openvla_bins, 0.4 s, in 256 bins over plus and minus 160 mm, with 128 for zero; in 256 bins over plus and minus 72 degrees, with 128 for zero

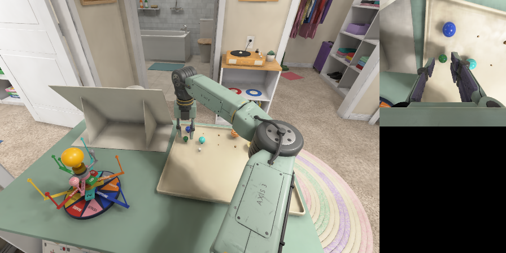R -18 28 750, 0 80 61, 100 -1 1, 36. Base. Camera 531, 0 -79 -61

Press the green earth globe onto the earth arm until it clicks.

128 140 138 128 128 128 77 128 128 128
